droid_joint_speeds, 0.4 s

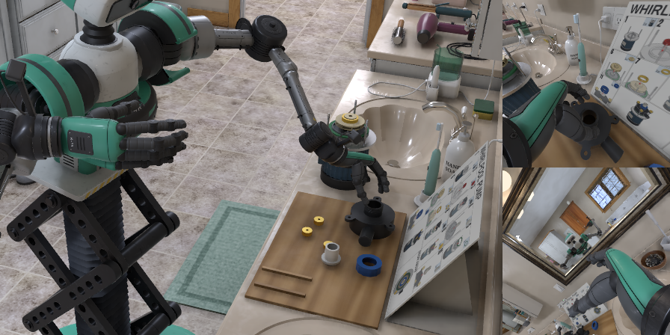R joints 21 51 40 117 -80 67 -111, 426 -334 585, 31 95 -4, 95 -31 6, 96, tips 15 -12 123, 21 106 124, 4 106 125, -13 107 122, -28 104 102. L joints 83 65 -105 103 25 -69 151, 560 376 109, 53 -11 -84, -23 -97 -2, 60, tips 15 -9 124, 24 -84 126, 6 -84 126, -10 -40 66, -22 -40 59. Torso joints 284. Base. Camera 1015 -1106 1077, -41 75 -51, 87 50 4

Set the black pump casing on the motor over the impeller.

[0.00, 0.00, 0.00, 0.00, 0.00, 0.00, 0.00, 0.00, 0.000, 0.000, 0.000, 0.000, 0.000, 0.000, 0.000, 0.000, 0.000, 0.000, 0.000, 0.000, 0.000, 0.000, 0.000, -0.05, -0.04, 0.00, -0.06, -0.02, 0.04, 0.06, 0.37, 0.000, 0.000, 0.000, 0.000, 0.000, 0.000, 0.000, 0.000, 0.000, 0.000, 0.000, 0.000, 0.000, 0.000, 0.000, 0.000, 0.000, 0.000, 0.000]
